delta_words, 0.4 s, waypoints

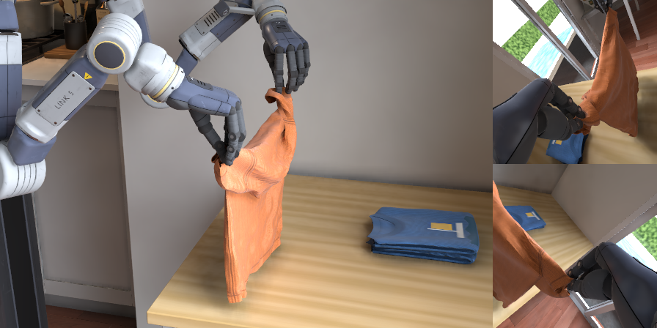R -37 385 1047, 20 98 3, 96 -21 17, 0, tips 13 45 125, 24 52 126, 3 45 124, -12 47 122, -28 49 110. L 67 386 1427, 7 98 -19, -32 21 92, 0, tips 13 -41 124, 23 -50 126, 4 -53 125, -13 -47 121, -27 -49 109. Base. Camera 707, 0 36 93, 100 1 0

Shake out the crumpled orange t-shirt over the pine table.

R down 13 away 1t506531485i495480491m502494496l500500500 L down 13t506470485i495518491m500507497l500500500 B500500500
